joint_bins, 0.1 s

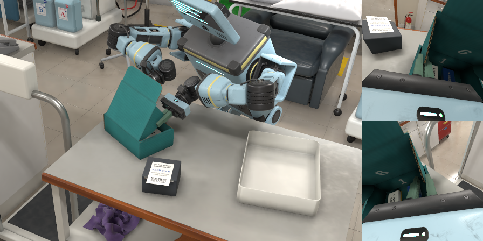R joints 136 26 -100 126 -149 102 111, 562 -97 124, 91 -14 -39, -19 -98 -7, 16. L joints 145 31 -111 128 -149 85 112, 579 110 122, 92 1 -39, 4 -100 7, 2. Torso joints 286. Base. Camera 1585 1212 1114, -60 -58 -55, -72 69 5

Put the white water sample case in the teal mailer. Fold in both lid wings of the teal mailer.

135 128 127 134 139 128 132 37 128 128 128 128 128 128 128 1 128 128 128 128
